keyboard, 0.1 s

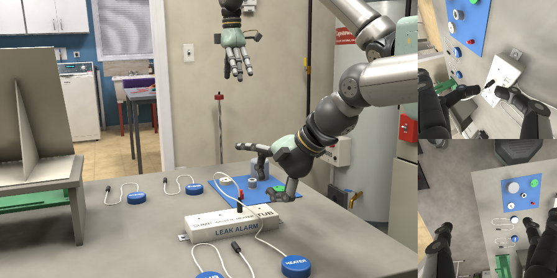R 75 77 1199, 0 100 0, 22 0 -98, 126, tips 0 -76 145, 23 103 129, 0 74 147, -23 103 129. L 109 294 772, -51 73 45, 35 66 -67, 22, tips 0 21 129, 23 -101 130, 0 -19 130, -23 -103 129. Base. Camera 391, -1 23 97, 100 4 0

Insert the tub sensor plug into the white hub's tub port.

L> r3 s1 i5 q4 l5
